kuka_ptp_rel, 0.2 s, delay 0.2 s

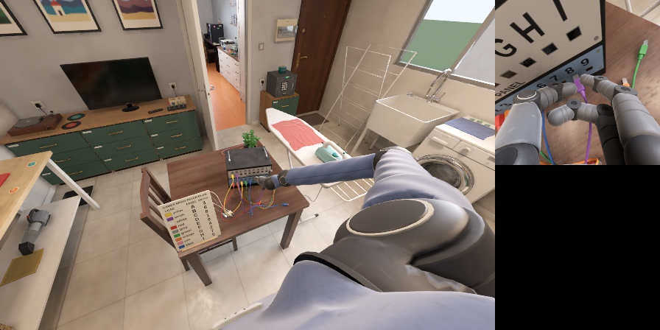R joints 35 66 -75 100 -9 -49 -132, 739 -564 819, 62 -28 -73, -69 -63 -35, 0, tips 0 -12 167, 15 13 176, -15 -25 119. Torso joints 916. Base. Camera 124 -54 1736, 61 -39 -69, -54 -84 0

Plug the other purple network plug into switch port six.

PTP_REL {A1 0.05, A2 -0.04, A3 0.05, A4 -0.14, A5 -0.11, A6 0.10, A7 0.02}
